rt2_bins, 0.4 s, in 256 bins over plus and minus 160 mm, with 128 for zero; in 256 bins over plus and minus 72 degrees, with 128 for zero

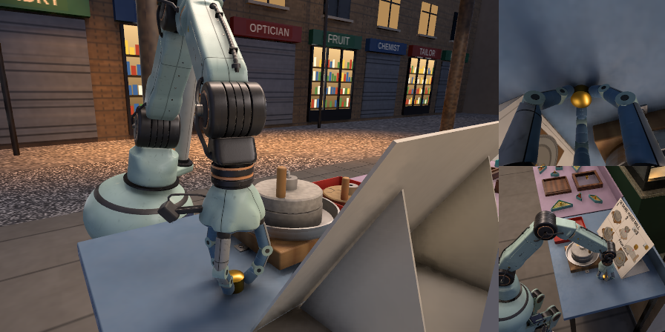R 397 -338 839, 0 0 -100, -17 99 0, 27, tips 0 -22 146, 18 10 146, -19 10 147. Base. Camera 593 -703 1118, -41 88 -24, 90 43 1

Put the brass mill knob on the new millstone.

0 128 128 134 128 128 128 233 128 128 128 129 129 129 127 128 129 128 128 128
